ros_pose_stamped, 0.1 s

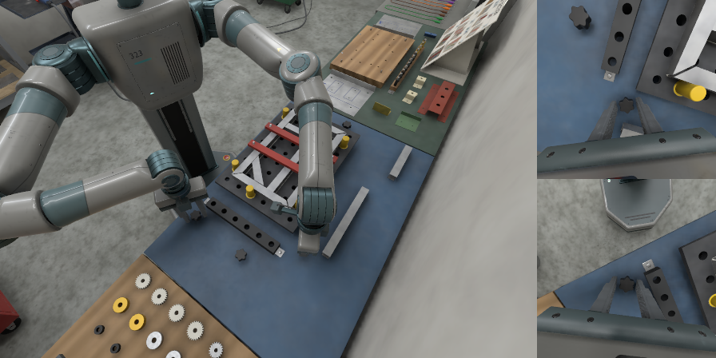R 504 -158 23, 0 0 -100, 29 96 0, 44. L 780 53 23, 0 0 -100, -70 71 0, 44. Base. Camera 913 -157 755, -44 30 -85, 60 80 -2
right_pose: {position: {x: 0.5036, y: -0.1578, z: 0.0226}, orientation: {x: -0.148, y: -0.989, z: 0.000, w: 0.001}}
right_gripper: {position: 0.0437}
left_pose: {position: {x: 0.7800, y: 0.0532, z: 0.0228}, orientation: {x: -0.378, y: 0.926, z: 0.001, w: 0.001}}
left_gripper: {position: 0.0437}
base: {forward: 0.0000, left: 0.0000, turn_left: 0.000}

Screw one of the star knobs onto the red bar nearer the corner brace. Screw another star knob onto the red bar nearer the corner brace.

right_pose: {position: {x: 0.5041, y: -0.1579, z: 0.0226}, orientation: {x: -0.148, y: -0.989, z: 0.000, w: 0.001}}
right_gripper: {position: 0.0187}
left_pose: {position: {x: 0.7802, y: 0.0527, z: 0.0227}, orientation: {x: -0.378, y: 0.926, z: 0.001, w: 0.001}}
left_gripper: {position: 0.0187}
